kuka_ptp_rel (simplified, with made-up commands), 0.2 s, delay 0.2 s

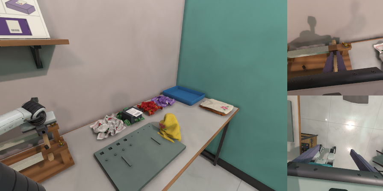R joints 135 32 -106 93 -52 98 -122, 416 -145 416, 0 0 -100, 0 -100 0, 128. L joints 109 128 -109 86 -132 63 59, 105 861 139, 0 61 -80, 100 0 0, 13. Torso joints 389. Base. Head 49 24. Camera 131 69 613, 60 69 -41, 75 -66 0

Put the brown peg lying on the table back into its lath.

L: PTP_REL {A1 0.01, A2 -0.16, A3 -0.01, A4 -0.37, A5 0.12, A6 -0.14, A7 -0.18}
L: GRIP(0.2)
